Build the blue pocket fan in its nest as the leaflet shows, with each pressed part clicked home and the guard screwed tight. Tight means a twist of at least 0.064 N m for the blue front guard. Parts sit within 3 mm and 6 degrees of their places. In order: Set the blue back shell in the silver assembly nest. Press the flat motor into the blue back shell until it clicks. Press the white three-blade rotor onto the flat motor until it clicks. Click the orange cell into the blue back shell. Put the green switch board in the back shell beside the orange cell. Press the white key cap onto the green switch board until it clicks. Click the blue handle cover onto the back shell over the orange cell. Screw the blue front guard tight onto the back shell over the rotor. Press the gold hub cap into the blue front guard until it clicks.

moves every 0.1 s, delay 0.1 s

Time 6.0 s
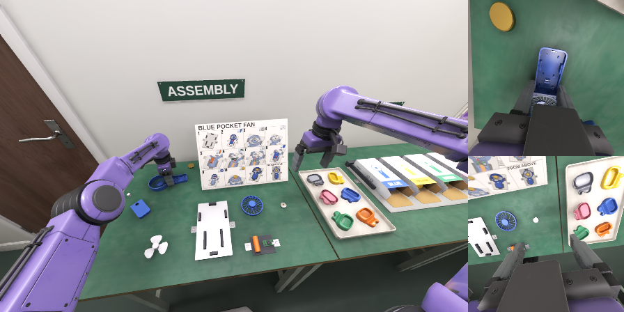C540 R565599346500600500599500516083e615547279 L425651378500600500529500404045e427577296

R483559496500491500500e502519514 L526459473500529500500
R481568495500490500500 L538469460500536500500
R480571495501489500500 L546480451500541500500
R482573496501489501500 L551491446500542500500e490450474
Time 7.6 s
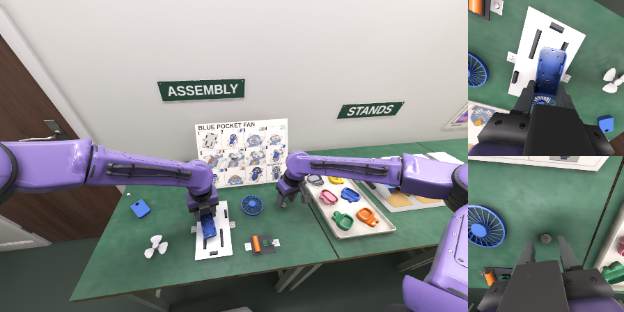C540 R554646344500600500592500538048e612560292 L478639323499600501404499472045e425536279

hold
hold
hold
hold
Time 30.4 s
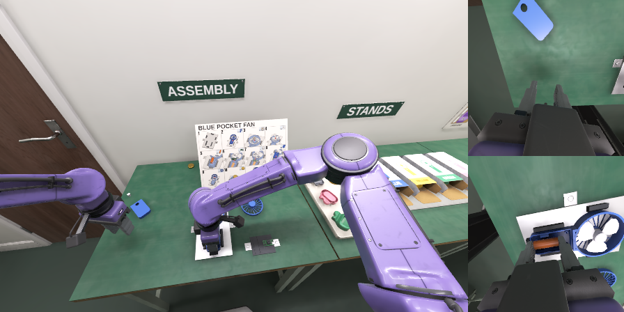C540 R484648307500600500488500599049e561560313 L413631308500600500599500489036e411519246

R500506499e500506502
R500507500
hold
hold
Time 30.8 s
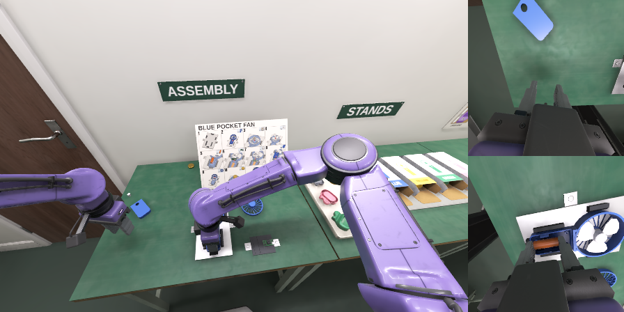C540 R484648307500600500488500599049e561560314 L413631309500600500599500489036e411519247

hold
R500504500
R500502500
hold
R501502499499500500510
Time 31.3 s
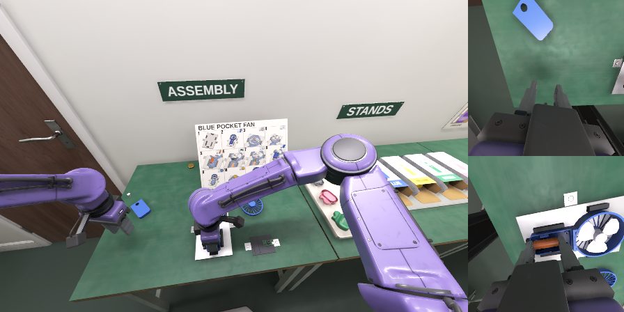C540 R484648307500600500488500599049e561561314 L413631308500600500599500489036e411519247

R501502499499500500508
hold
R500501500
hold
hold
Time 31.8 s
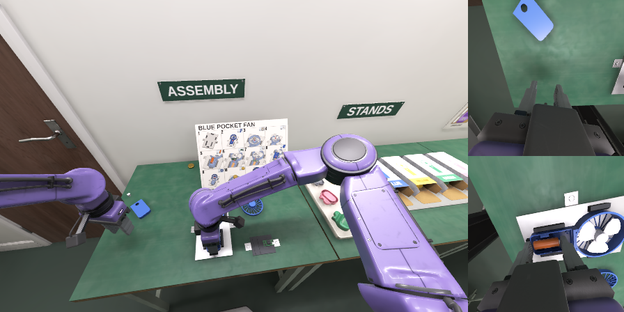C540 R484649307500600499488501599057e561561314 L413631308500600500599500489036e411519246

R502488500501502500500
R506477500501506499500
R519468500501519497500e515472489
R533469499500533494473e522468486
R546477499499544493500e529468483
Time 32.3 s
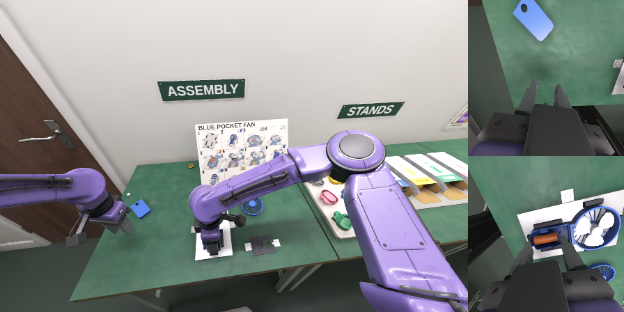C540 R486643307501600500494500600057e563556312 L414631308500600500599500489036e411519246

R554486498497550492500e533471482
R558493498496552492500e536475481
R559497497495553492500e538480481
R559498496494553492500e541484480
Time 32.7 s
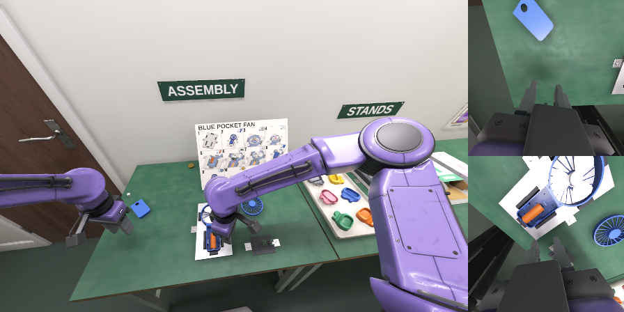C540 R501638307507600496541500591030e572547307 L413631308500600500599500489036e411519246

R559500496493553493500e544489478
R558502496492553494500e547493477
R555506496492552495500e547498476
R546513496493545496500e540504481
